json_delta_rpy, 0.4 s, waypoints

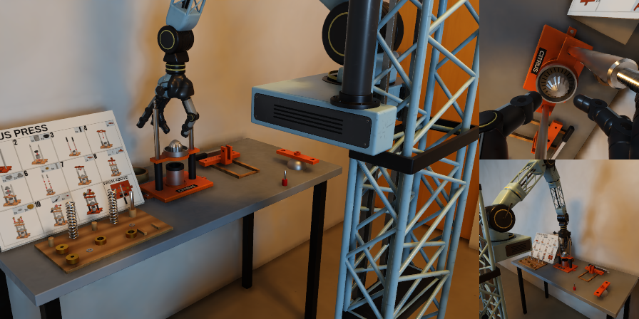R 657 67 204, 5 2 -100, 94 34 5, 44, tips 0 -36 176, 30 110 169, 0 31 178, -30 99 175. Base. Camera -520 963 629, 66 -67 -34, -71 -71 1

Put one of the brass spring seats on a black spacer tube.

{"arm": {"position": {"x": 1.2, "y": 0.0, "z": 12.4}, "rotation": {"roll": 0.0, "pitch": 0.3, "yaw": 0.0}, "grip": 0.28, "thumb": {"thumb_x": 0.0, "thumb_y": 2.4, "thumb_z": -0.1}, "index": {"index_x": 0.0, "index_y": 13.6, "index_z": -11.4}, "middle": {"middle_x": 0.0, "middle_y": 1.4, "middle_z": 0.0}, "ring": {"ring_x": 0.0, "ring_y": 25.2, "ring_z": -16.5}}, "base": {"forward": 0.1, "left": 0.0, "turn_left": 0.0}}
